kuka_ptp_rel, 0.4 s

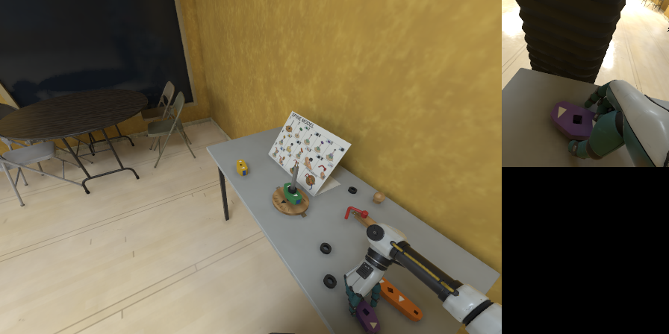R joints -14 56 98 93 -99 -81, 187 -402 26, -40 -3 -91, -8 100 1, 40, tips 15 8 125, 15 84 125, 6 44 74, -10 40 66, -21 39 59. Torso joints 387. Base. Camera 81 -27 722, 76 -19 -62, -24 -97 0

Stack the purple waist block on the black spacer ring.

PTP_REL {A1 0.00, A2 -0.39, A3 -0.38, A4 -0.44, A5 0.12, A6 0.28}
GRIP(14.2)
SET_thumb({thumb_x 0.1, thumb_y 10.2, thumb_z 0.1})
SET_index({index_x 0.0, index_y -7.3, index_z 0.1})
SET_little({little_x 0.0, little_y 0.0, little_z 1.0})
